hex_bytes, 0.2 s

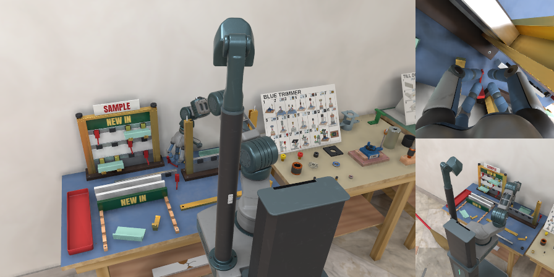R -134 1046 1389, -24 97 -10, -94 -26 -20, 25, tips 0 -22 157, 22 0 157, 0 22 157, -22 0 157. Base. Camera 1096, 1 55 83, 100 -2 0

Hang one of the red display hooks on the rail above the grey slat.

8058028107F681D7EAD6A800800800800800800800800800800800800800800800
